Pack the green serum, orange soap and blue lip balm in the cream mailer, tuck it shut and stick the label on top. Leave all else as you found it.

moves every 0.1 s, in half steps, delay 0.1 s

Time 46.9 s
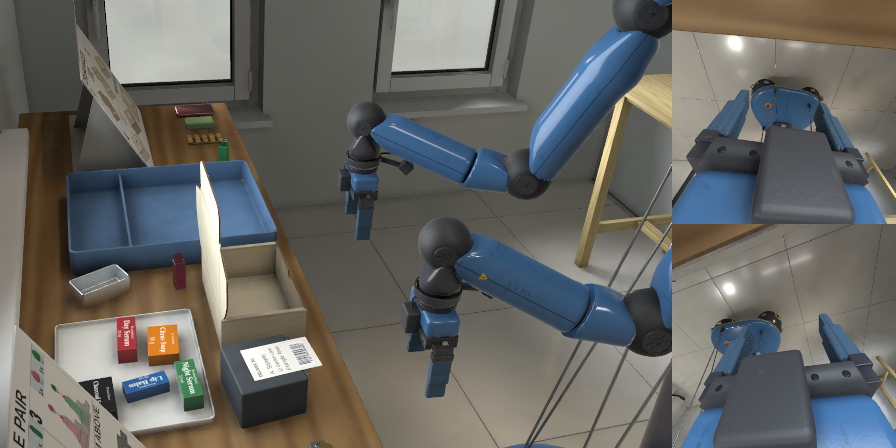C531 R524711602500600500482500598094e601667586 L547704484500600500482500598094e623668476

hold
L480496501502512504500
L451494500505530511500
L425492501509544518500
L407488501511554522500
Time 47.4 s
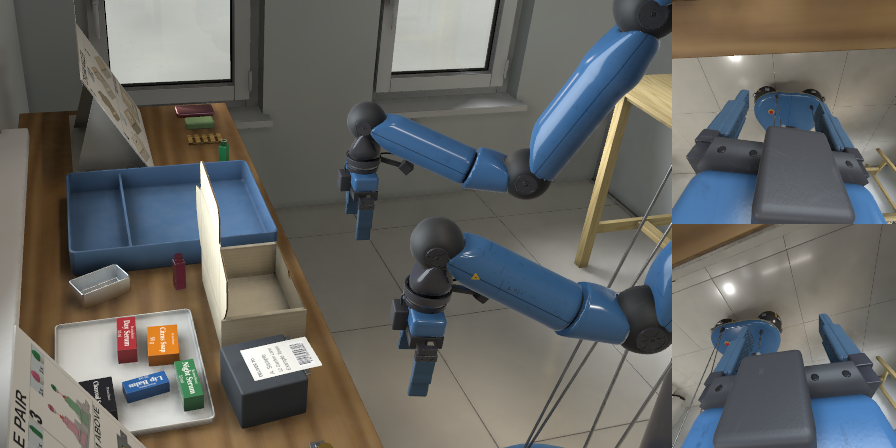C531 R524711602500600500482500598094e601667586 L537703484493600504503496600094e618666475

L401486502511558522500
L401484502511560523500
L402484504511560523500
L402484504511560523500
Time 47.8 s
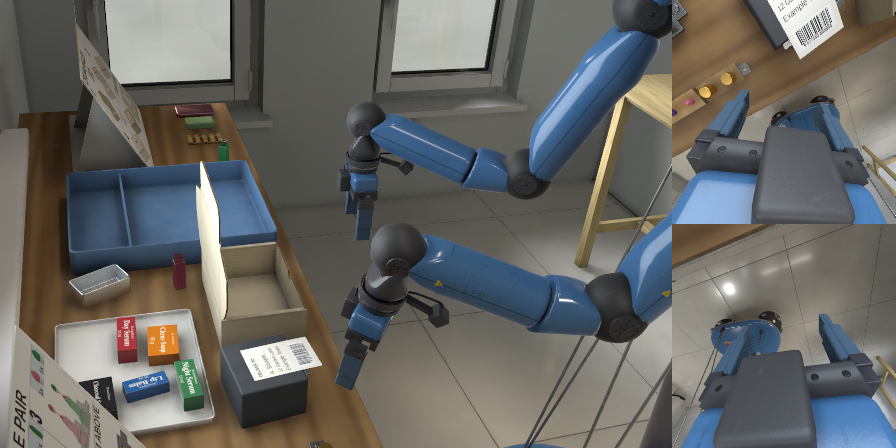C531 R524711602500600500482500598094e601667586 L518701484483597517542492590094e608661473

L403484503511560523500
L406486504513558522500
L412486503511552522500
L428486502509544518500
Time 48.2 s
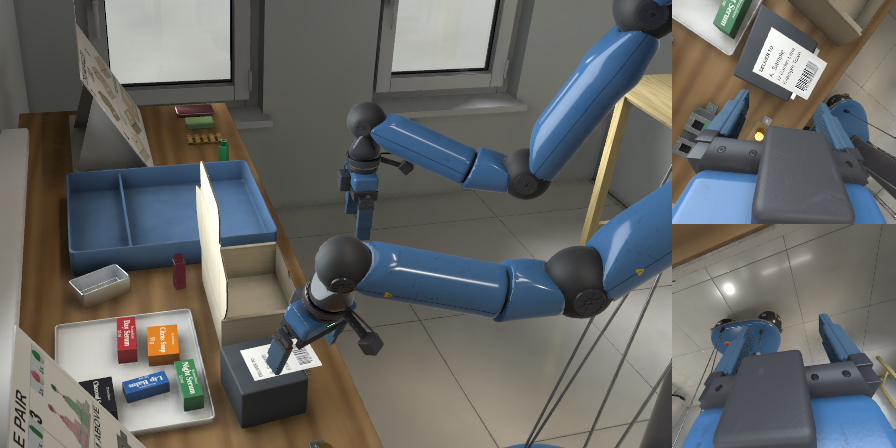C531 R524711602500600500482500598094e601667586 L494697485479591536581496558094e587644468

L450490502507534514500
L476494501
L496496500
hold
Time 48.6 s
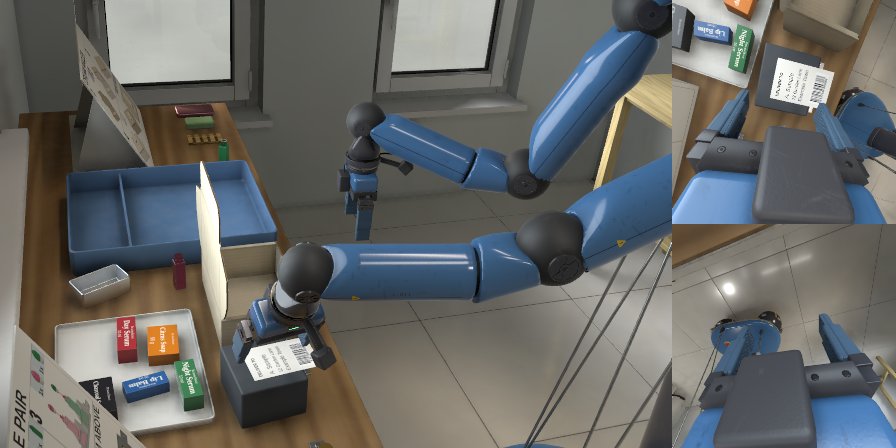C531 R524711602500600500482500598094e601667586 L487696485479588542589500545094e579634466

L500500500500500500500
L500500500
hold
hold
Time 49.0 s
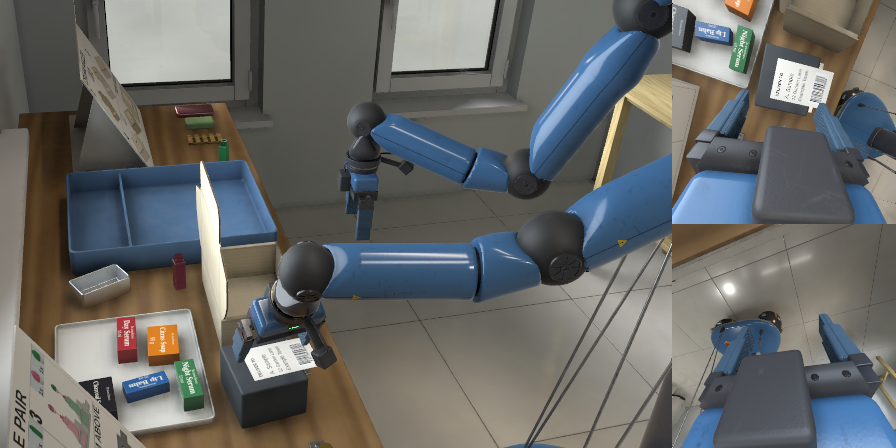C531 R524711602500600500482500598094e601667586 L487696485479588542589500545094e579634466

R498486501496486506500 L520500495500490500497
R495474503494470514500 L543502488500478500490
R495470504493462517500 L561504483500470500500
R495466503492460520500 L572504483500464500500
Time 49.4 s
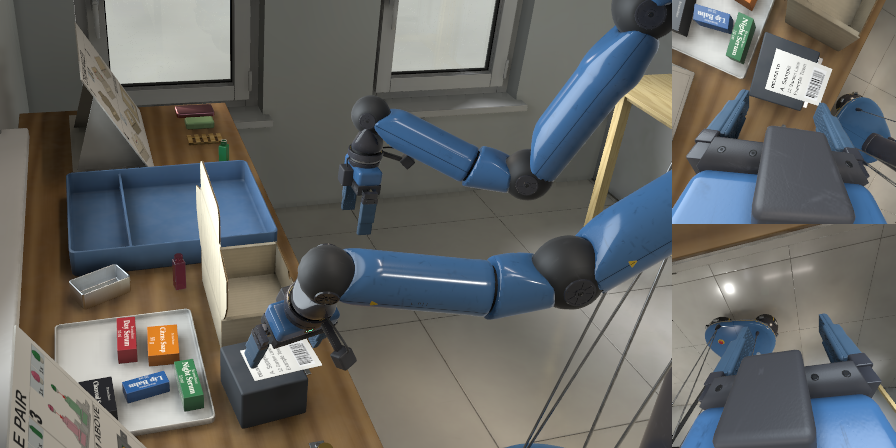C531 R523708603494600496467502594094e602667586 L493696483474588539584500554090e586643467

R493464504490458520500 L582506480499458498494
R492466502492460520500 L592506475501452497500
R495472503493466517500 L602506472501448497494
R498484501495480509500 L606508470499446498500
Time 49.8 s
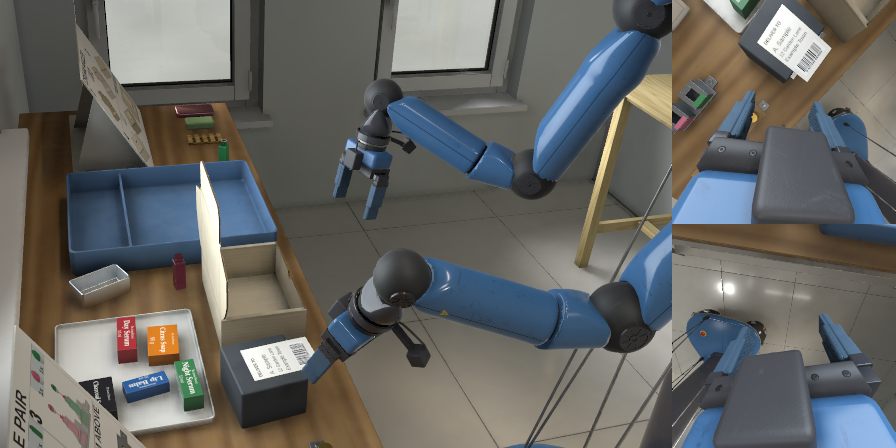C531 R521700603481597486440500580094e604668588 L512697478463589528561500580072e608661468

L607508472499446498494
L608508471501446497500
L608508469501446497493
L608508469499446498500
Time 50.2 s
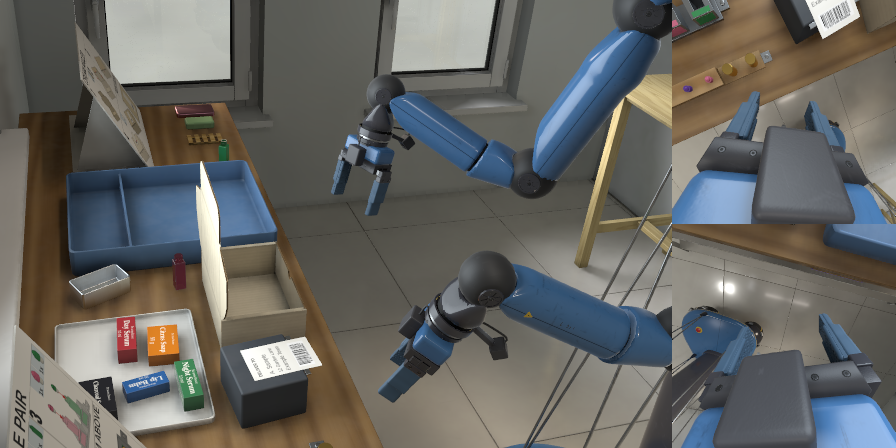C531 R521699603480597483435500576094e604668589 L536699472456589511523499597060e634672471

L608506469499446498494
L609506469499446498500
L604506471499448498497
L584506476499458498500
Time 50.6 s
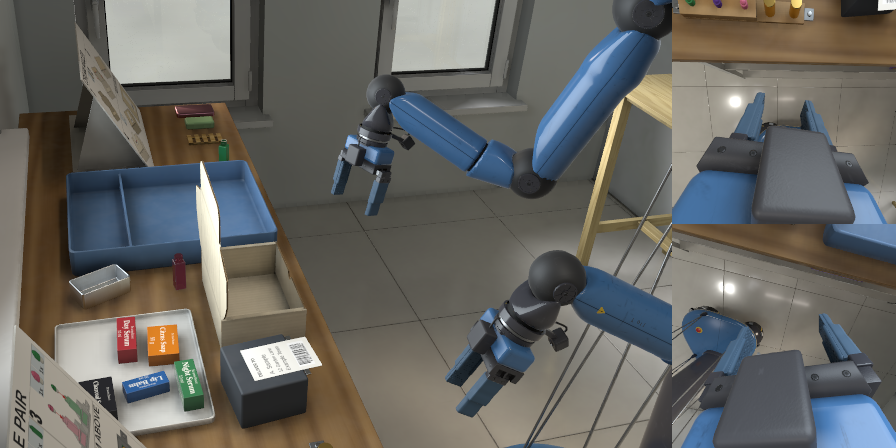C531 R521699603480597483435500576094e604668589 L560700465456589492482500598050e659674472

L561506483499470498500
L531504491499484498500
hold
hold
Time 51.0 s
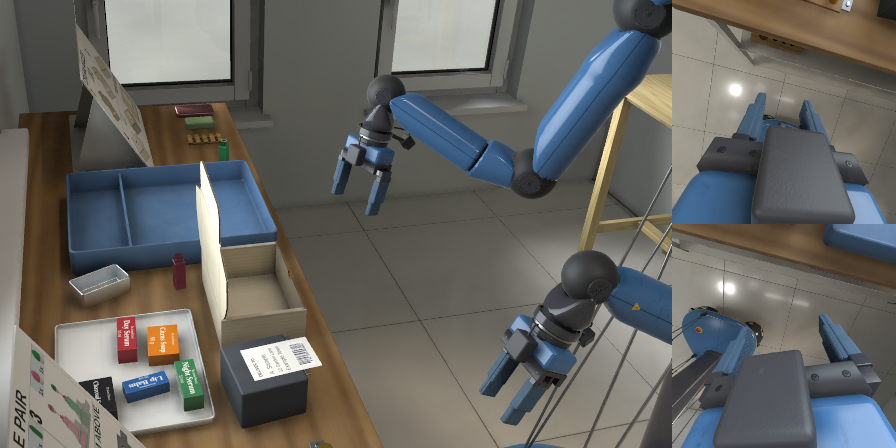C531 R521699603480597483435500576094e604668589 L571701462459590484464500593050e672672472

hold
hold
B503500497
B508499492
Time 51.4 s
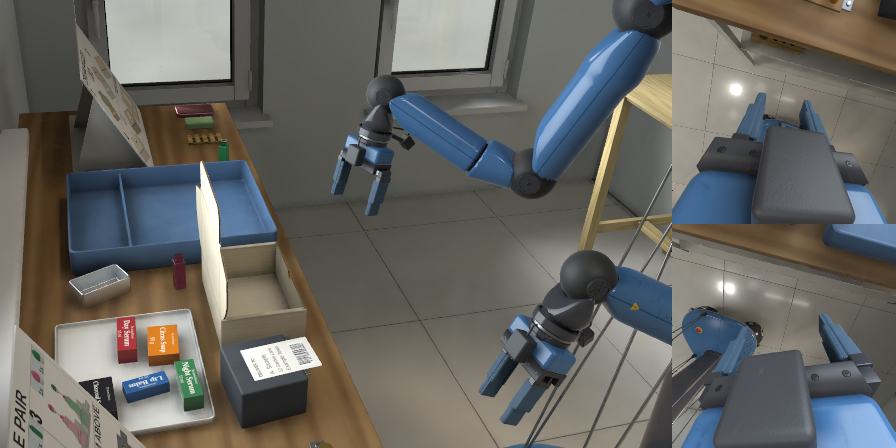C531 R521699604480597483436500577094e604668589 L570701463459590484464500593050e671672472

B514499487
B518499483
B523498479
B527497475
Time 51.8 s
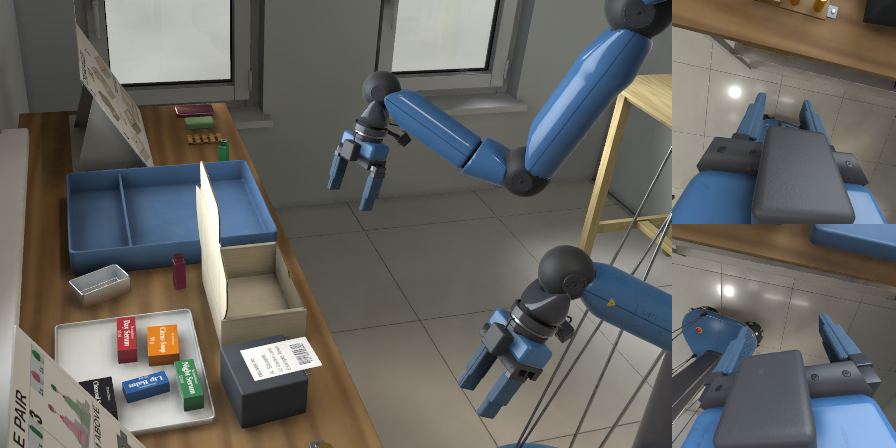C531 R517699610479597484440500580094e600668591 L559701467458590486469500595050e660672471

B531497471
B533497468
B536497466
B538496465
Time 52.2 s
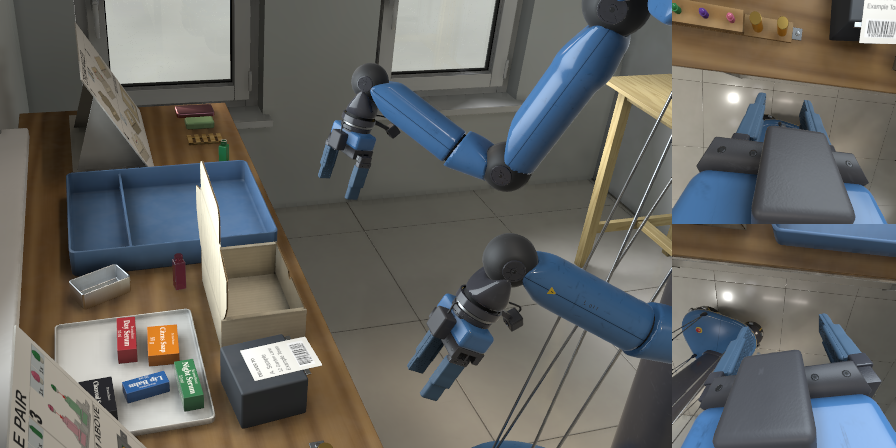C531 R512699621478597486447500585094e593668595 L542701475457590490477500597050e645672471

B539496463
B539496463
B539496463
B538496464
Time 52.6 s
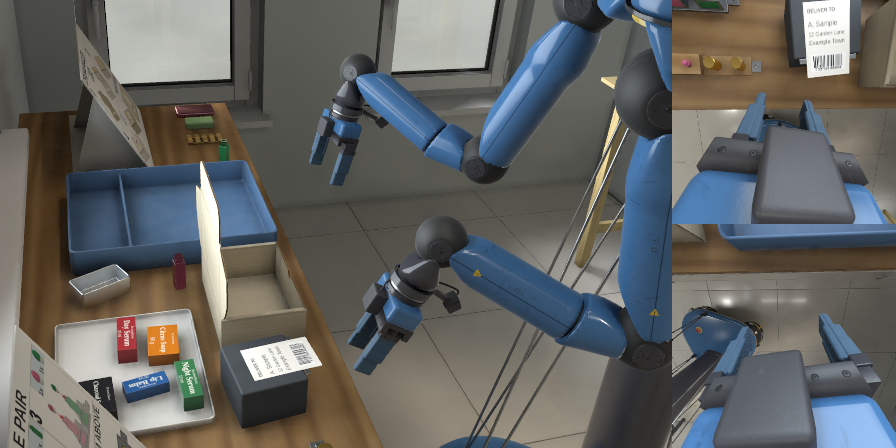C531 R506699637477597489457500590094e584668601 L518701488456590495489500599050e621672472

B536496466
B533497469
B530497471
B526498475
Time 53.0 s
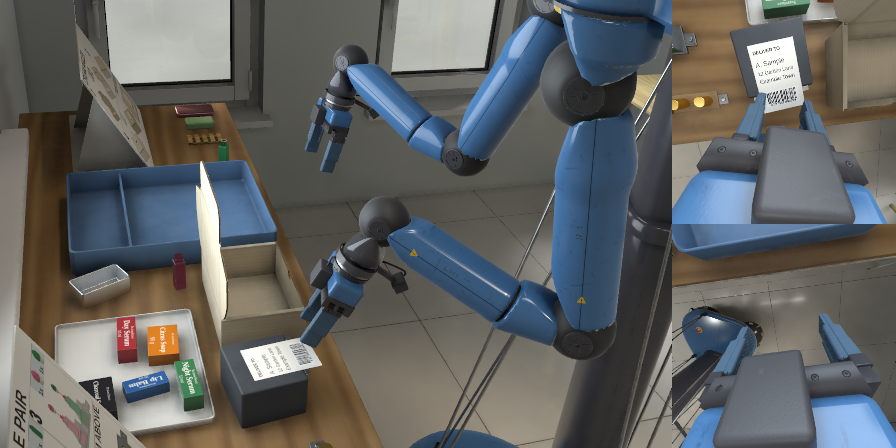C531 R502699654476597491467500594094e574668610 L497701504456590500500500600050e595672477

B523498479
B518499483
B513499487
B508499492
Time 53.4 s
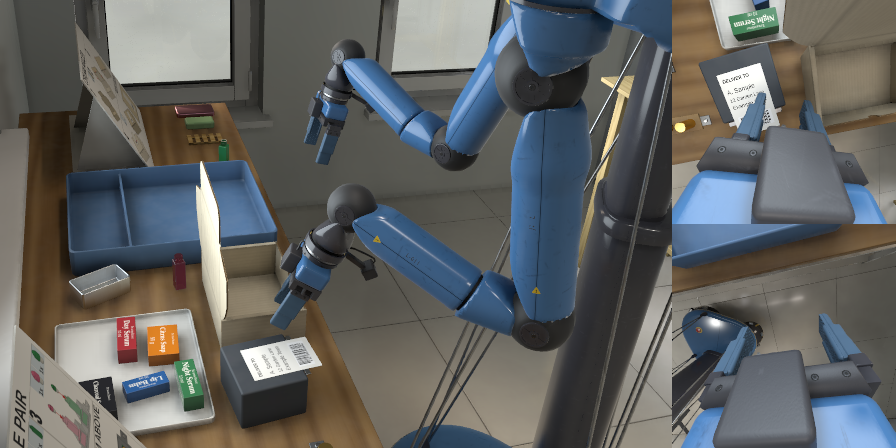C531 R500699661475597493472500596094e571668613 L488701512456590502505501600050e585672480

hold
hold
hold
hold
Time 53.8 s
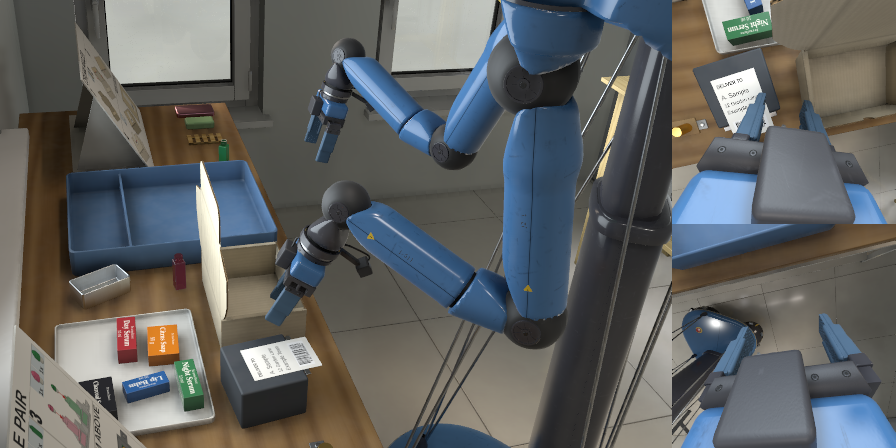C531 R501699662475597493473500596094e570668614 L487701514456590502506500600050e583672481

hold
hold
hold
hold
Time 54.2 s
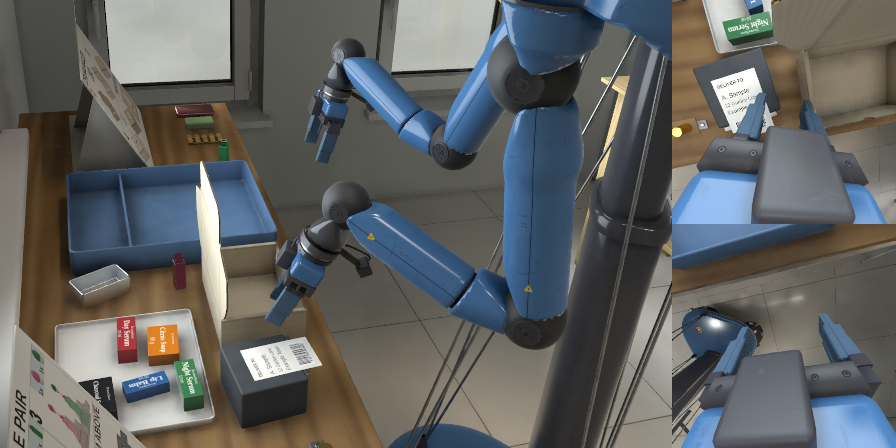C531 R501699662475597493473500596094e570668614 L487701514456590502506500600050e583672481

L502498495500500500497
L505500473495496498500
L505500446487496497500
L484498423479506494500
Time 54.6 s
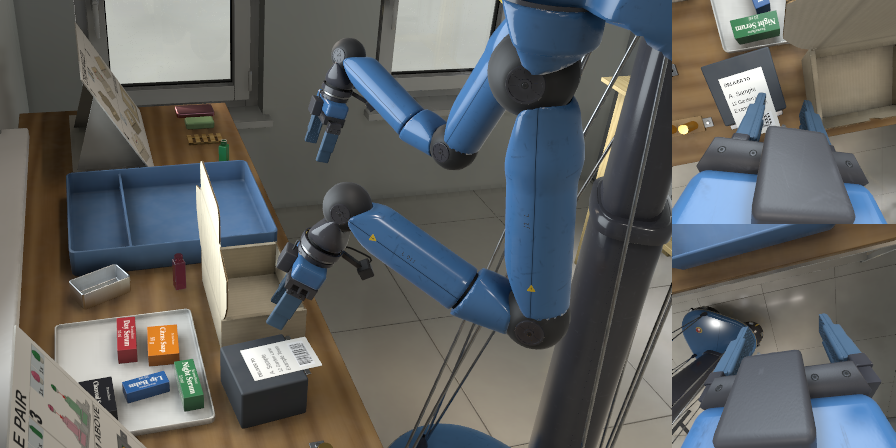C531 R501699662475597493473500596094e570668614 L488701509457590499505503600050e583672481

L460500410475516490495
L434500419476530487500
L412502434479544484500
L405504451485554483500
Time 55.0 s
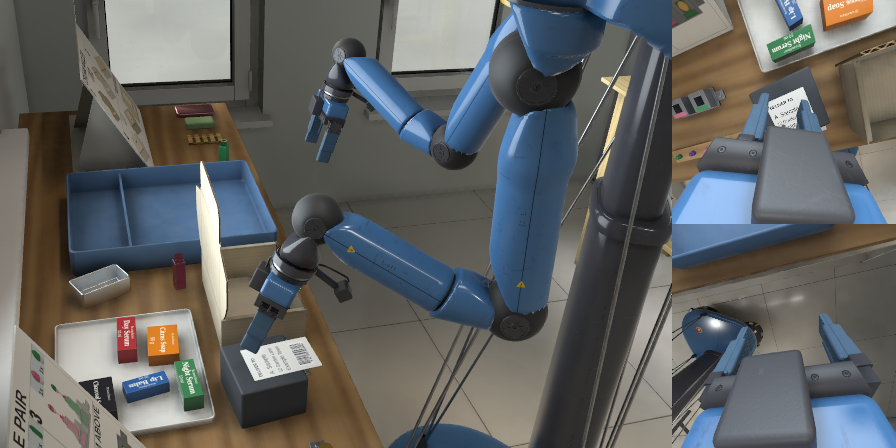C531 R501699662475597493473500596094e570668614 L477701492463593491523518595042e577673486

L410506466489560483500
L429512486496562482500
L449518505505564482500
L468520520510562484500
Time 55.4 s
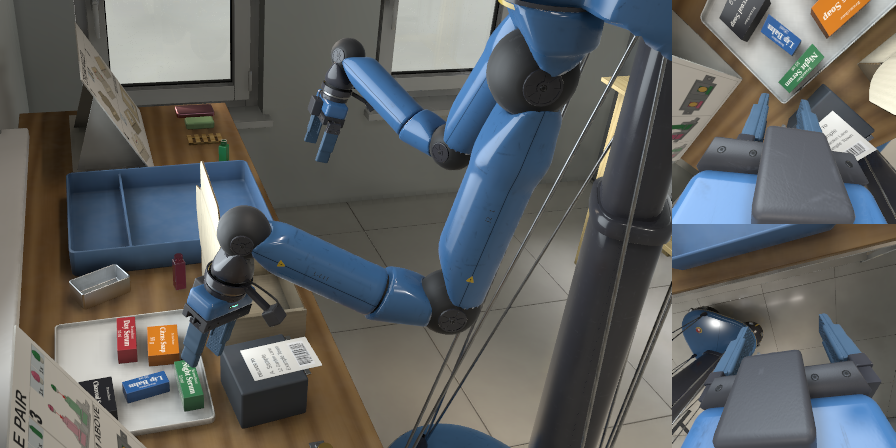C531 R501699662475597493473500596094e570668614 L460704486475597501566516573042e552673488

L479522526513560485500
L487520524511552486500
L489514519508540489500
L494506510506520495500
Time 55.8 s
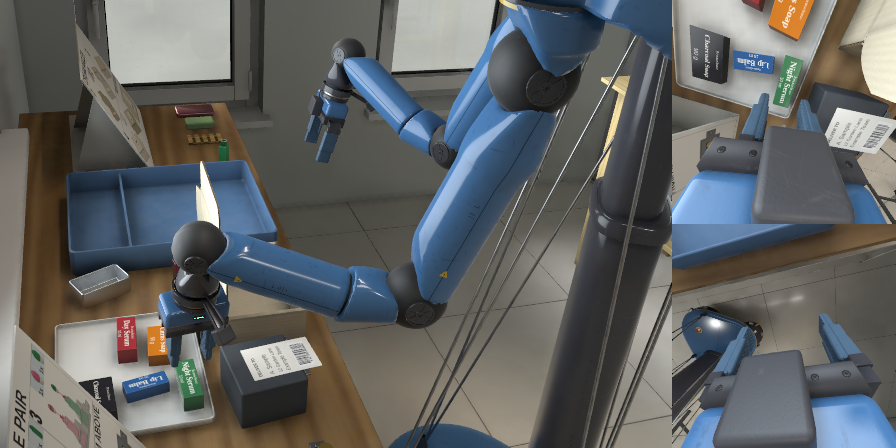C531 R501699662475597493473500596094e570668614 L455709491492598518593501537042e537669486

L499502503
L503500501500500500500
L503498501
L501502497500500500504
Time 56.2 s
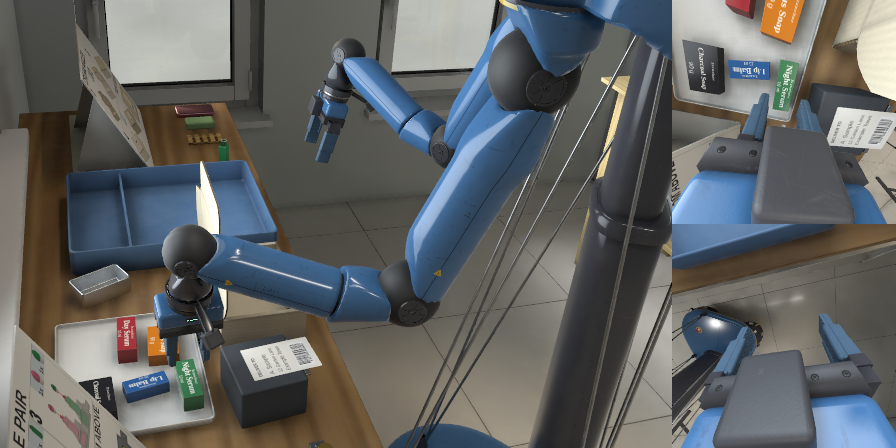C531 R501699662475597493473500596094e570668614 L455709492493598520594500534042e537669486

L505524491500502500500
L507546488
L504554494498502501500
L501552502
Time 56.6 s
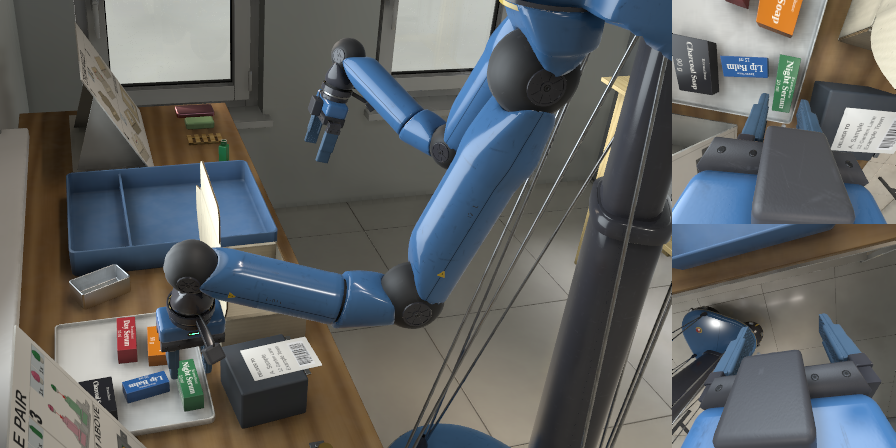C531 R501699662475597493473500596094e570668614 L456716490493598520594500533042e538669485

L499548507
L497544508
L498526505
L499506503
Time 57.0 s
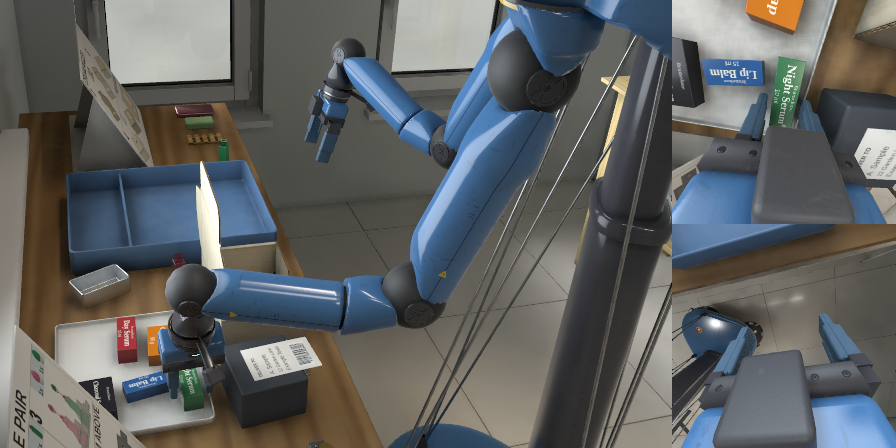C531 R501699662475597493473500596094e570668614 L455727491493598519594500533046e539669486

hold
L500500500500500500480
hold
hold
hold
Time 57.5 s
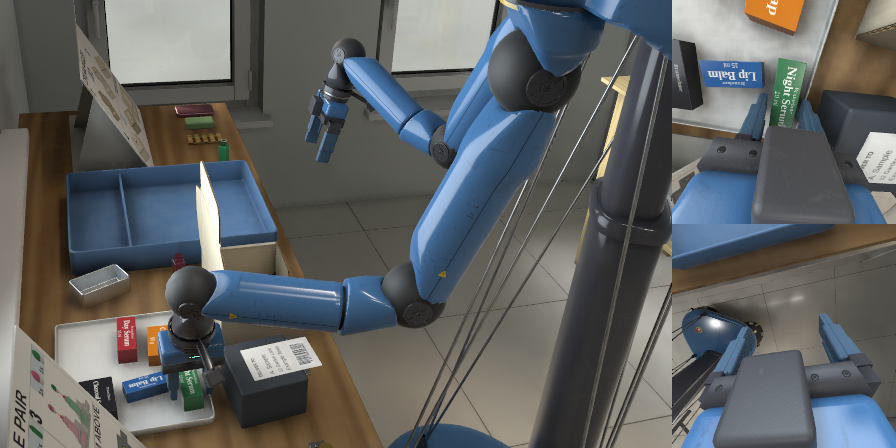C531 R501699662475597493473500596094e570668614 L455727492493598519594500533040e539669486

hold
hold
L500496500
L500482500500500500494
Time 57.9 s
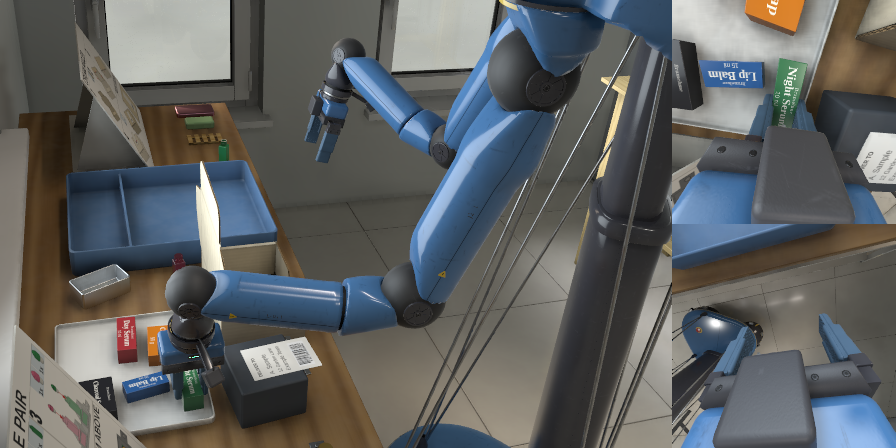C531 R501699662475597493473500596094e570668614 L455727492493598519594500533031e539669486

L500466500
L502460499
L500462500
L500478500
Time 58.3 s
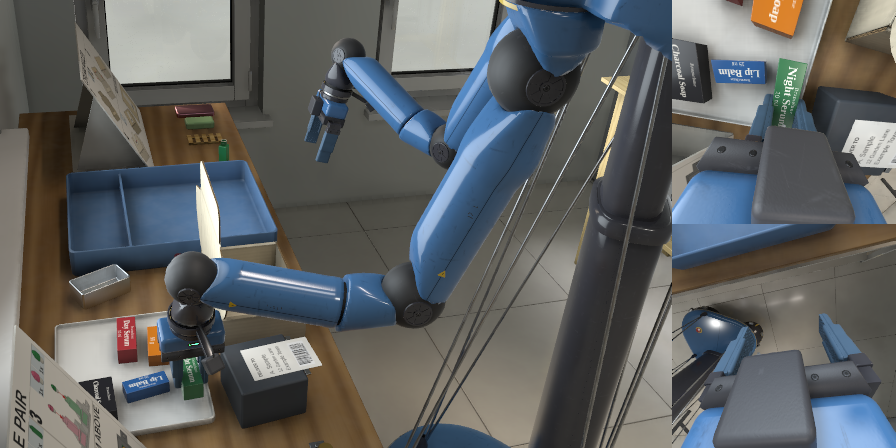C531 R501699662475597493473500596094e570668614 L455720491493598519594500533031e539669486

hold
hold
L502470499501494502500
L504442494497488504500
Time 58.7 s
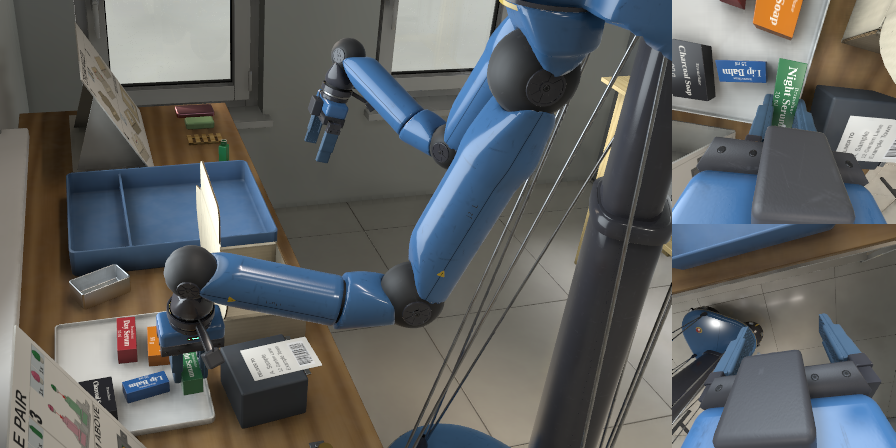C531 R501699662475597493473500596094e570668614 L455715491492598519594501535031e539669486

L508440485493468508500
L512450479489448514500
L519464475486436518500
L529474477489432519500
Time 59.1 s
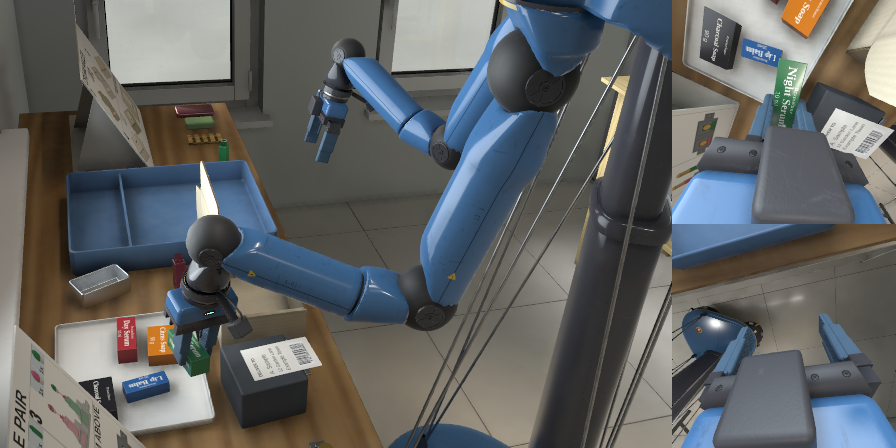C531 R501699662475597493473500596094e570668614 L457705488480598509580511560031e543671486

L550482493494430519500
L571486514501432520500
L592492537510436520500
L602498557517440516500
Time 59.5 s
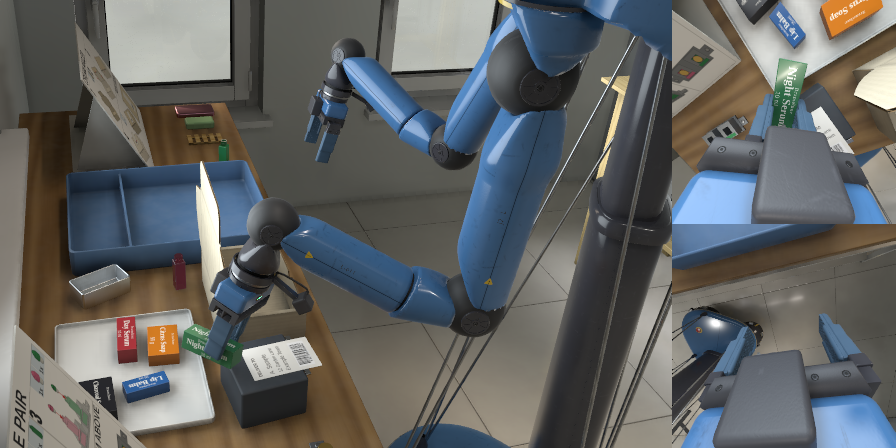C531 R501699662475597493473500596094e570668614 L470701489466594492536521591031e562674488

L587502582519444511500
L562506603519448502500
L524512617519456493500
L493514626518464487500
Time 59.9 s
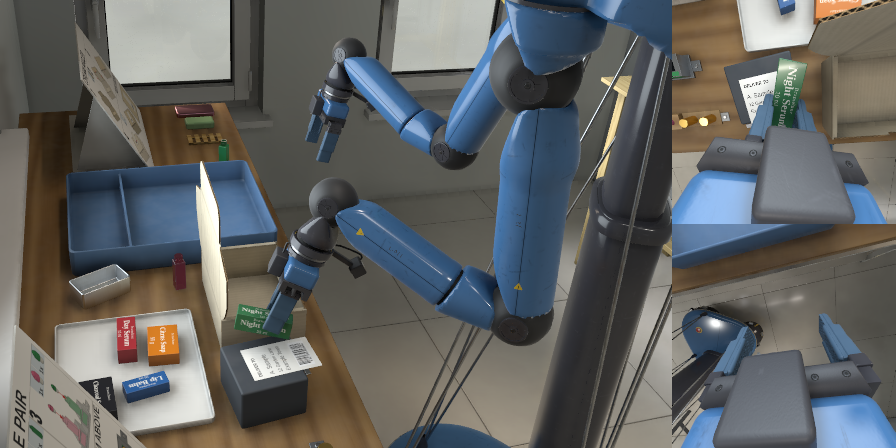C531 R501699662475597493473500596094e570668614 L487702508464593488494510599031e578673484

L476514628515472481500
L470518621515478481500
L473540591513484485500
L480564554509490491500
